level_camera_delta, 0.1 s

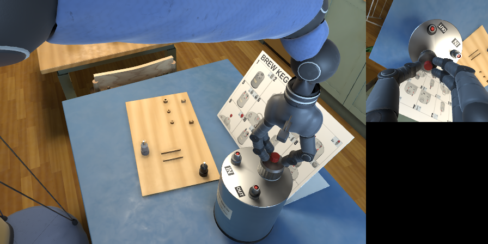R 222 560 417, 0 100 0, -83 0 56, 24, tips 0 -24 177, 15 23 178, -15 23 178. Base. Camera 845, 0 73 68, 100 0 0

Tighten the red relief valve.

R501500501500449500501t500500500i500500500m500500500 B500500500
